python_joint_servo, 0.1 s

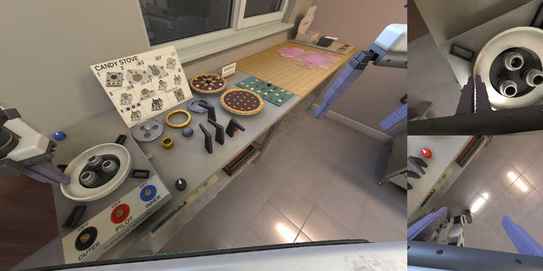R joints 123 73 -93 110 -70 114 -120, 360 -370 282, 0 0 -100, -34 -94 0, 128. L joints 102 89 -102 121 90 -90 -126, 341 407 95, 0 -1 -100, 38 -93 1, 5. Torso joints 388. Base. Camera 148 -5 494, 65 -5 -76, -7 -100 0
right.servo_j([2.155, 1.277, -1.616, 1.912, -1.220, 1.988, -2.090])
right.gripper.move(0.128)
left.servo_j([1.774, 1.556, -1.773, 2.114, 1.579, -1.563, -2.198])
left.gripper.move(0.005)
torso.move(0.388)
base.move(0.000, 0.000, 0.000)

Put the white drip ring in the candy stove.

left.servo_j([1.749, 1.562, -1.786, 2.114, 1.562, -1.524, -2.204])
left.gripper.move(0.000)
